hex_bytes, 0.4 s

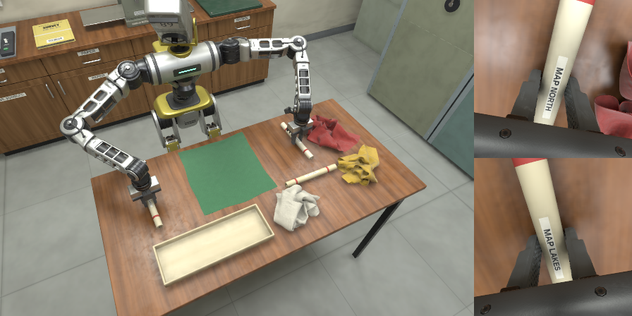R -346 1031 643, 0 100 0, 88 0 47, 28. L 291 1031 989, 0 100 0, 89 0 45, 28. Base. Camera 1845, 0 76 65, 100 -1 0

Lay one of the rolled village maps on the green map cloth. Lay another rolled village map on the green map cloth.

80081D775800800800C818047F6766800800800C85800800800
